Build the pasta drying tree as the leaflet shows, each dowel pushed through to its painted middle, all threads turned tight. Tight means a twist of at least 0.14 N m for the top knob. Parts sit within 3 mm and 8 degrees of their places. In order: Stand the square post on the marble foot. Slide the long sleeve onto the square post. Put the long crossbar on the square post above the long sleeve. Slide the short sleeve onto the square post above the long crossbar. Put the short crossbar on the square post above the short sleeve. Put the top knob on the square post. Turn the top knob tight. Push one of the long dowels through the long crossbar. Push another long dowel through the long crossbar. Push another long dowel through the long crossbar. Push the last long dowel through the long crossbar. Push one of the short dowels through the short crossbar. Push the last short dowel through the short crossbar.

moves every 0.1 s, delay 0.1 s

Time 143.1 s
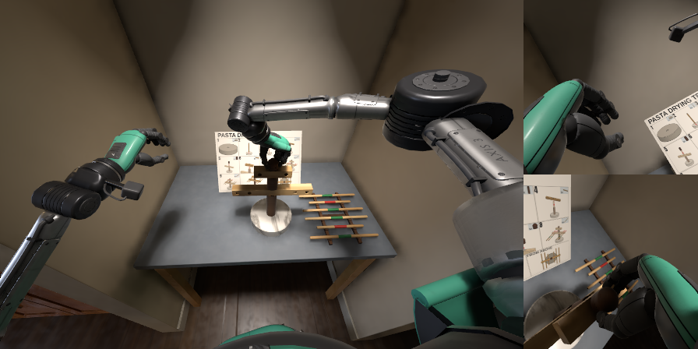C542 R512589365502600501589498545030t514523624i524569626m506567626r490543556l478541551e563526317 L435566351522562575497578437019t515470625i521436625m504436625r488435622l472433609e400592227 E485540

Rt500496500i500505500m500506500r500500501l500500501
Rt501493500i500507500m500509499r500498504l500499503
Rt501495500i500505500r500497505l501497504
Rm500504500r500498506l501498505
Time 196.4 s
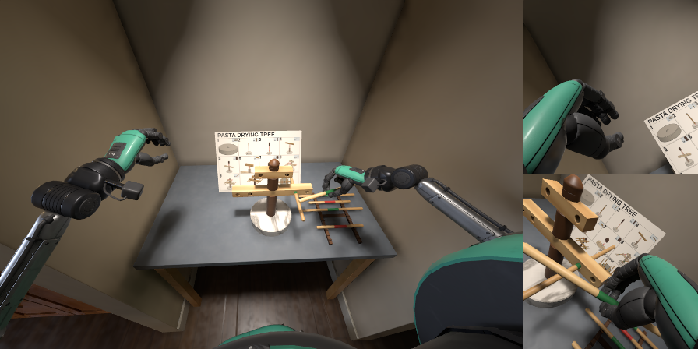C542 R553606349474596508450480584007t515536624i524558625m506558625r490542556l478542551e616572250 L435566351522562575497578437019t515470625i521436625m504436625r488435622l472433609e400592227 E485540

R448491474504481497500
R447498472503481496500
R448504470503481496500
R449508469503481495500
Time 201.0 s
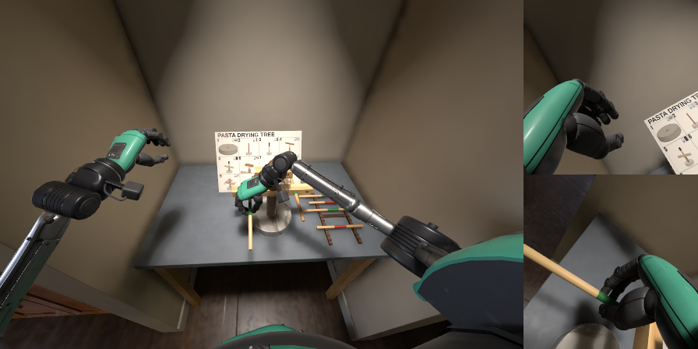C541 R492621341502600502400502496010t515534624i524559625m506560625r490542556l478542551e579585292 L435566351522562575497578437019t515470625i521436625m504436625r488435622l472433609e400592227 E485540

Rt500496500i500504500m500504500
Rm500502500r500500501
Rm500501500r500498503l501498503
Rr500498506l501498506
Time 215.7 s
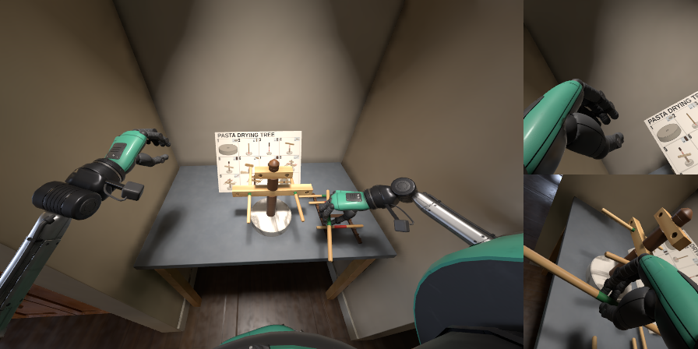C541 R555623328479598503404479521007t515536624i524557625m506559625r490543556l478542551e616573247 L435566352522562575497578437019t515470625i521436625m504436625r488435622l472433609e400592227 E485540

R478494468501482502500
R482496481500485502500
R487497494500489502500
R492499504500493501500
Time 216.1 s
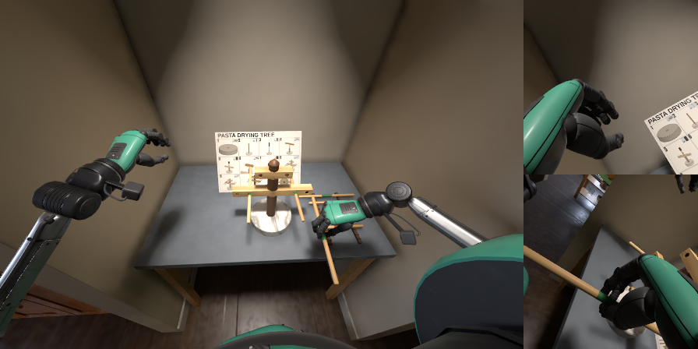C541 R547621319477597500403477499007t515536624i524557625m506559625r490543556l478542551e616573248 L435566352522562575497578437019t515470625i521436625m504436625r488435622l472433609e400592227 E485540

R497500508
hold
hold
hold
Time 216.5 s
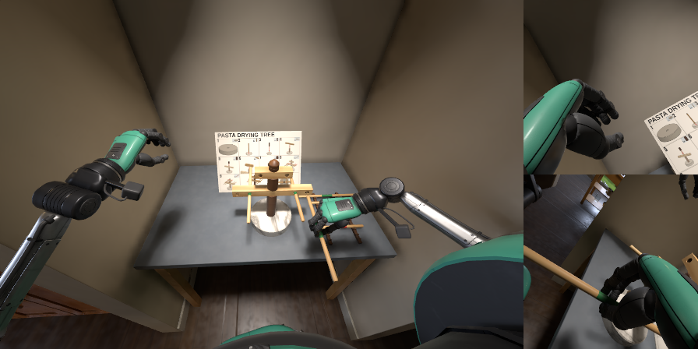C541 R546621321476597499403476497007t515536624i524557625m506559625r490543556l478542551e616573251 L435566351522562575497578437019t515470625i521436625m504436625r488435622l472433609e400592226 E485540

R500500502
R501500505
R501500508
R501500509e501498509
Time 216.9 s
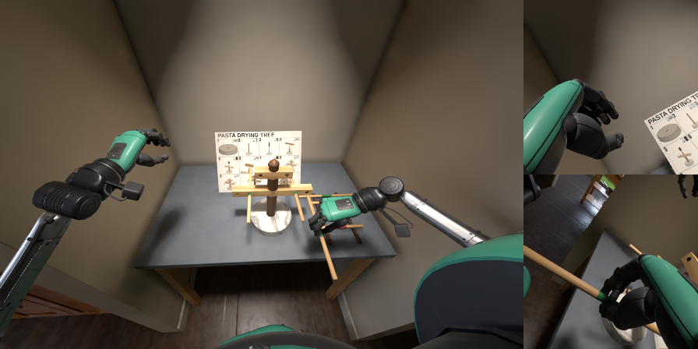C541 R546621323476597499403476497007t515536624i524557625m506559625r490543556l478542551e615573252 L435566352522562575497578437019t515470625i521436625m504436625r488435622l472433609e400592227 E485540

R500501510
R500500511501500500500
R499499510
R499500508
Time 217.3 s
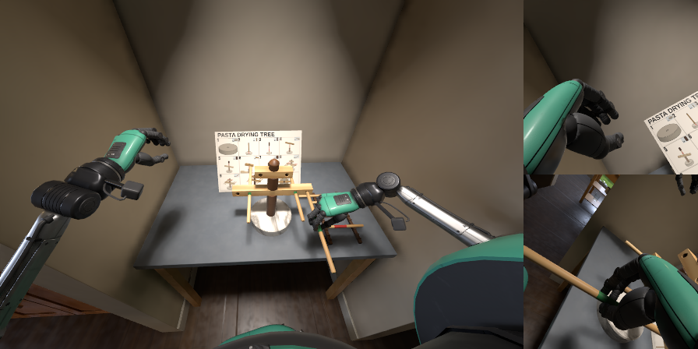C542 R546621327476597500403476497007t515536624i524557625m506558625r490543556l478542551e615573256 L435566351522562575497578437019t515470625i521436625m504436625r488435622l472433609e400592227 E485540

R499500505
hold
hold
hold
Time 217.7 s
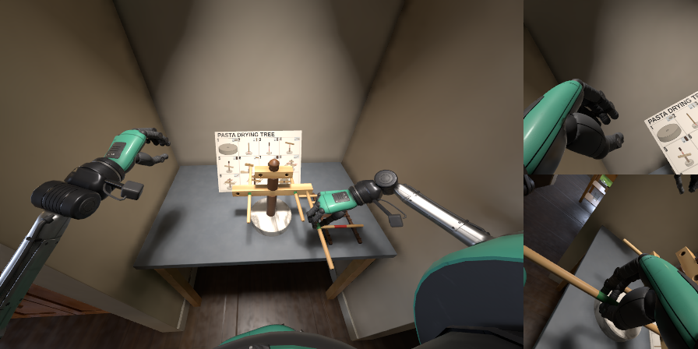C542 R546621328476597500403476497007t515536624i524557625m506558625r490543556l478542551e615573257 L435566351522562575497578437019t515470625i521436625m504436625r488435622l472433609e400592227 E485540

hold
R500499503
R500499506
R500499512
R499499517
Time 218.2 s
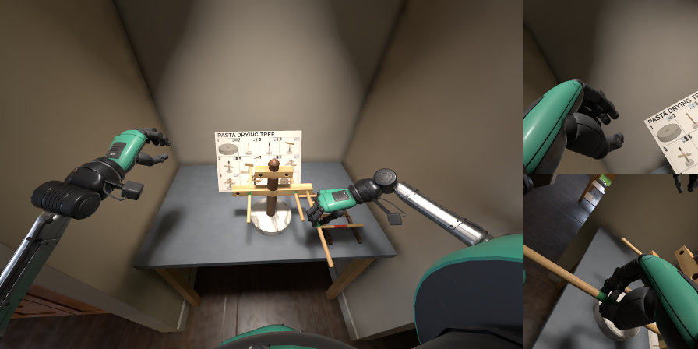C542 R546621331476597500403476497007t515536624i524557625m506559625r490543556l478542551e614574259 L435566351522562575497578437019t515470625i521436625m504436625r488435622l472433609e400592227 E485540

R499499522
R499500524
R498500525
R498499524
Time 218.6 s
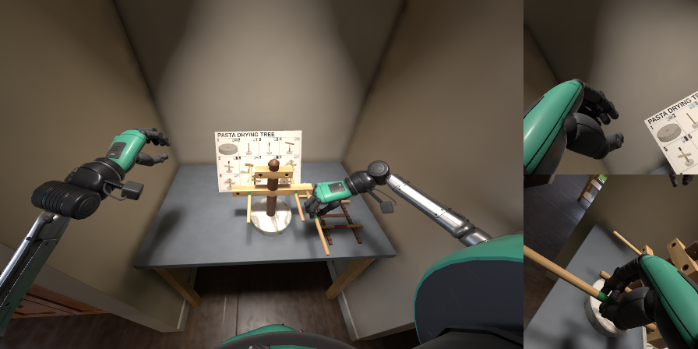C542 R546621340476597500403476497007t515536624i524557625m506558625r490543556l478542551e610576267 L435566351522562575497578437019t515470625i521436625m504436625r488435622l472433609e400592227 E485540

R498499521500500500500
R499499515t502508498i499496499m500497499
R500500508t501503500i500499500m500499500
Rt500499500i500501500m500501500
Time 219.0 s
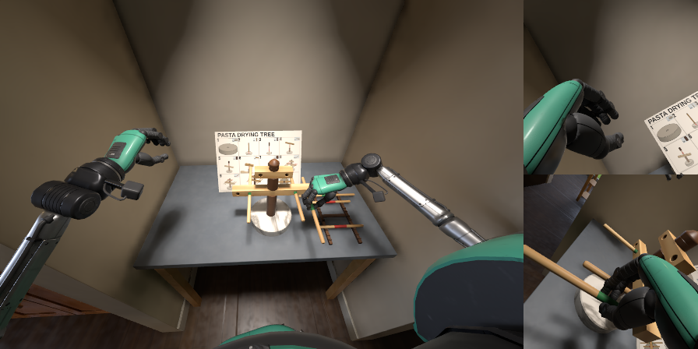C542 R546620346476597500403476497008t516535625i524558626m507559625r490543556l478542551e607578272 L435566351522562575497578437019t515470625i521436625m504436625r488435622l472433609e400592227 E485540

Rt500499500m500501500
Rt500498500i500502500m500502500
Rt500498500i500502500m500503500
Rt500497500i500503500m500503500
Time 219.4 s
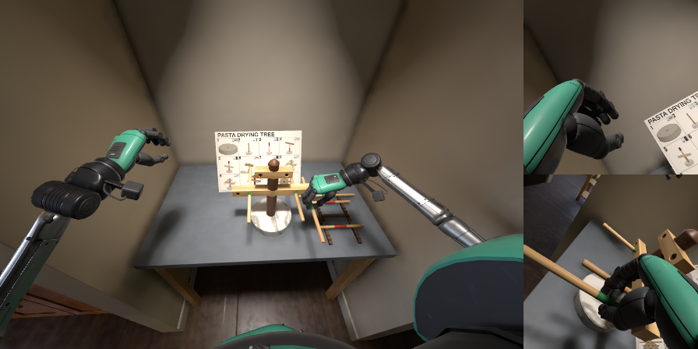C542 R545620346476597500403476497012t516533625i524560626m507561625r490543556l478542551e606578272 L435566351522562575497578437019t515470625i521436625m504436625r488435622l472433609e400592227 E485540

Ri500504500r500499502l500499501
Rt500498500i500503500r501497503l501498505
Rr500498506l500499503
R500500499r500499504l501498504
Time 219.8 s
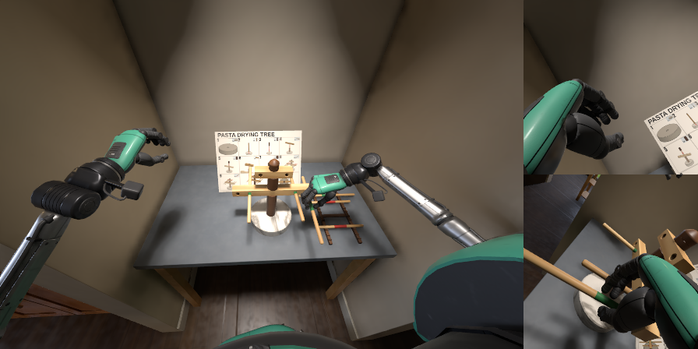C542 R546620346476597500403476497018t515530625i524564626m507563625r490540559l478540554e606578272 L435566351522562575497578437019t515470625i521436625m504436625r488435622l472433609e400592227 E485540

R500500492502500500500m500501501l501498503
R502501483503500500500r500500502l501499503
R503501470503500500500m500501500r500500502
R503501462503500501500r500500502l500500502e521486467
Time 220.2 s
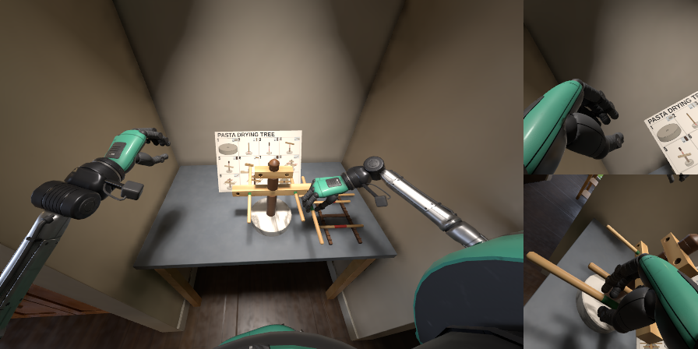C542 R546621340476597503403476496018t515530625i524564626m507564626r490540563l479539558e610576266 L435566351522562575497578437019t515470625i521436625m504436625r488435622l472433609e400592226 E485540

R502501462r500500502e518486468
R502501470r500500502
R501501484r500500502
hold
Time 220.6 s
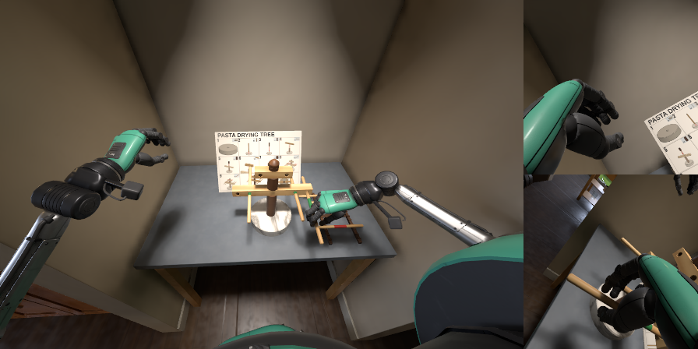C541 R547621329475597505403476496018t515530625i524564626m507564625r490540565l478538559e616572256 L435566352522562575497578437019t515470625i521436625m504436625r488435622l472433609e400592227 E485540

R500500500
Rt500504500i500496500m500497500
Rt500506500i500494500m500495500
Ri500494500
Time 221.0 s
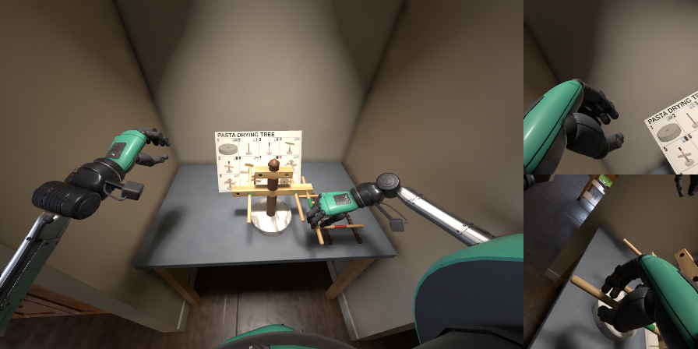C542 R547621328475597504403476496012t515533625i524561626m507562625r490540566l478538559e616572255 L435566351522562575497578437019t515470625i521436625m504436625r488435622l472433609e400592227 E485540

Rt500505500i500494500m500495500
Rt500501499i500499499m500495500
Rt500502499i500497499m500499500
Rt500508498i499496499m499499499
Rt501513497i499494499m499497498r500500497l501501498
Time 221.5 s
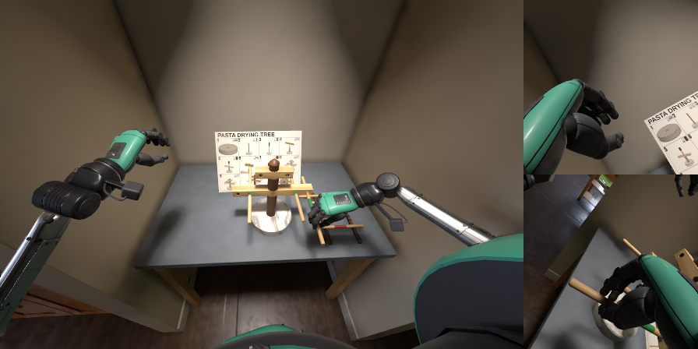C542 R547621328475597504403476496009t515534625i524558626m507558626r490540566l478538559e616572255 L435566351522562575497578437019t515470625i521436625m504436625r488435622l472433609e400592227 E485540

Rt501514496i498493498m499495498l501501497
Rm500495497r500500497
Rt501512496r500500497l501500498
Rr500500497l501500498
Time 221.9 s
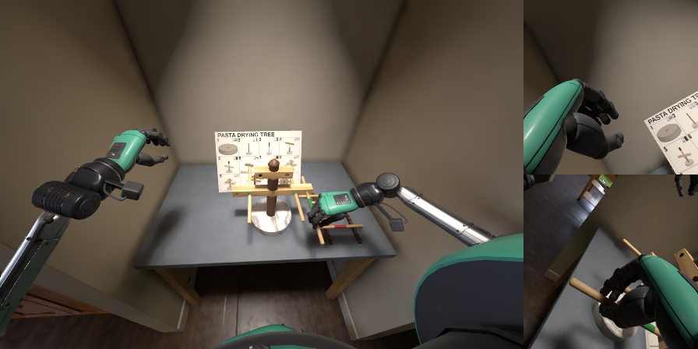C542 R547621328475597504403476496007t515536625i524558626m506558625r490540562l479539556e616572255 L435566351522562575497578437019t515470625i521436625m504436625r488435622l472433609e400592227 E485540

Rr500500497l500500498
hold
Rt501506498i500496499m500498499r500500499
Rt500500501i500500501m500500501r500500501l501500501
Rt500499500i500501500m500501500
Rt500499500i499502500m500502500
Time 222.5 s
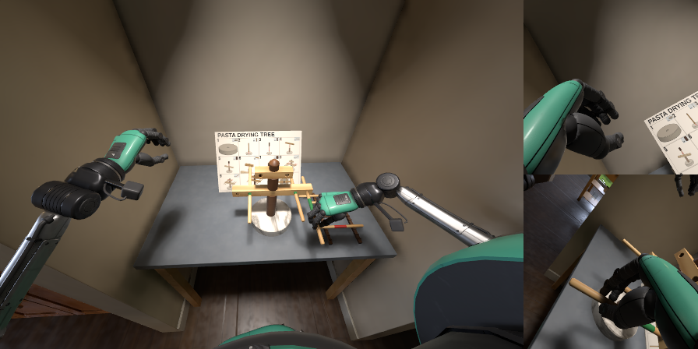C542 R547621328475597504403476496009t515534625i524558627m507559625r490540560l479539555e616572255 L435566351522562575497578437019t515470625i521436625m504436625r488435622l472433609e400592227 E485540

Rt500498499i500503499m500503499
Rt500498500i500503500m500503500
Rt500495499i500505499m500504500r500500502l500500502
Rt500497499m500502500
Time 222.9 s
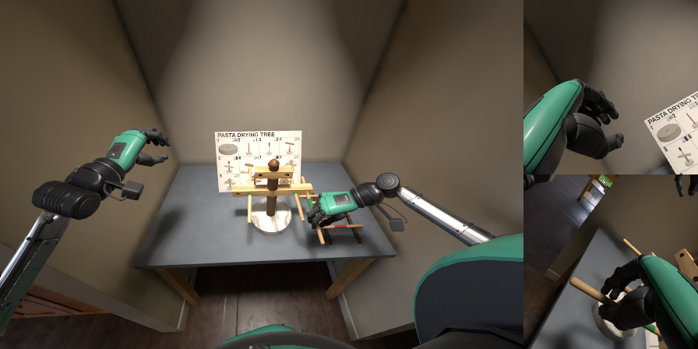C542 R547621328475597504403476496014t515532625i524561626m507562625r490540561l479539555e616572255 L435566351522562575497578437019t515470625i521436625m504436625r488435622l472433609e400592227 E485540

Ri500502499m500501500r500500502
Rt500499500r500500502l500500502
R501497500r500500502
R502492500r500500502l500500502
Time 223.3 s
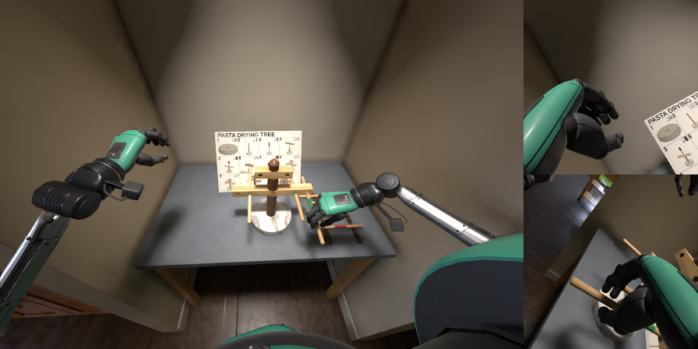C542 R547621328475597504403476496019t515530624i524564625m507564625r490540564l479539558e616572255 L435566351522562575497578437019t515470625i521436625m504436625r488435622l472433609e400592227 E485540

R503489499r500500502
R503489499
R503492499t500501500
hold
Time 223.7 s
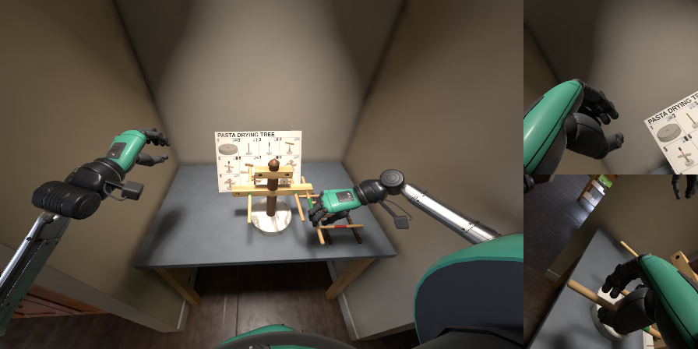C542 R548618328475597504403476496020t515529624i524564625m507564625r490540566l479539559e617571255 L435566351522562575497578437019t515470625i521436625m504436625r488435622l472433609e400592227 E485540

hold
hold
R498505500
R497509501499500500500
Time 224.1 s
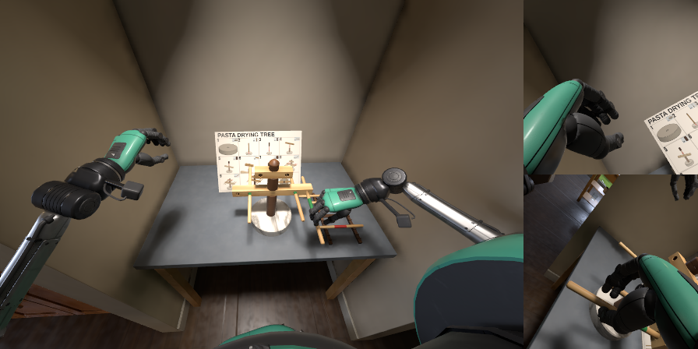C542 R548618328475597504403476496019t515530624i524564625m507564625r490540566l479539559e617571255 L435566351522562575497578437019t515470625i521436625m504436625r488435622l472433609e400592227 E485540

R496511501
R497510501
R498507500
hold
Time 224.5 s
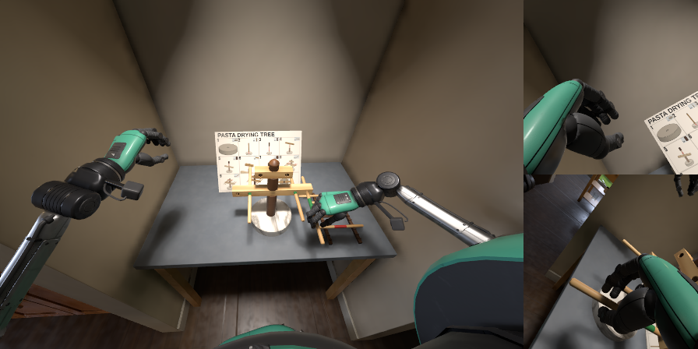C542 R547622328475597503403475496019t515530624i524564625m507564625r490540566l479539559e615573256 L435566351522562575497578437019t515470625i521436625m504436625r488435622l472433609e400592227 E485540

hold
Rt500502500i500498500m500498500
Rt500504500i500496500m500496500
Rt500504500i500496500m500496500
Rt500504500i500496500m500496500
